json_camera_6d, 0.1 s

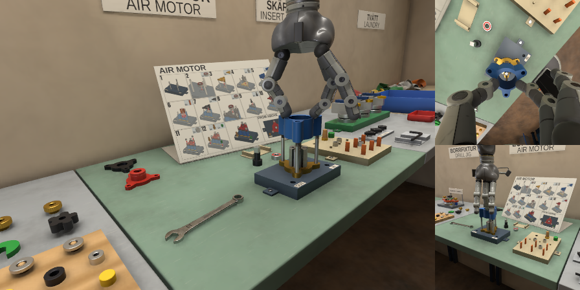R 168 -76 532, 7 96 27, 92 4 -38, 33, tips 0 -29 175, 30 95 176, 0 27 178, -30 95 177. Base. Camera 250, -7 -96 -28
{"arm": {"position": [0.168, -0.076, 0.532], "rotation": [0.376, -0.273, 0.885, 0.924, 0.043, -0.380], "gripper": 0.033, "thumb": [0.000, -0.029, 0.175], "index": [0.030, 0.095, 0.176], "middle": [0.000, 0.027, 0.178], "ring": [-0.030, 0.095, 0.177]}, "base": [0.000, 0.000, 0.000]}

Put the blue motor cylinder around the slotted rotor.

{"arm": {"position": [0.169, -0.074, 0.532], "rotation": [0.377, -0.274, 0.885, 0.924, 0.045, -0.379], "gripper": 0.019, "thumb": [0.000, -0.006, 0.166], "index": [0.030, 0.095, 0.176], "middle": [0.000, -0.007, 0.163], "ring": [-0.030, 0.095, 0.177]}, "base": [0.000, 0.000, 0.000]}
